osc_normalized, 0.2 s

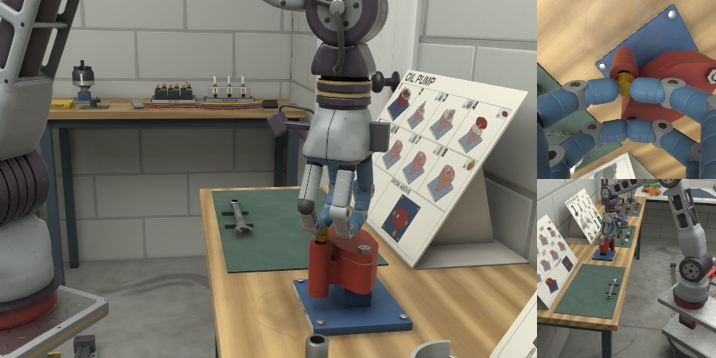R 371 -527 112, 0 0 -100, 100 0 0, 7, tips 19 -12 131, 18 11 131, -18 6 129, -18 -6 130. Camera -215 -723 343, 87 42 -26, 44 -90 2

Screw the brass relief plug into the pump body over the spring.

[0.001, 0.001, -0.021, 0.000, 0.000, 0.000, 1.00, 0.000, 0.000, 0.000, 0.000, 0.000, 0.000, 0.000, 0.000, 0.000, 0.000, 0.000, 0.000]
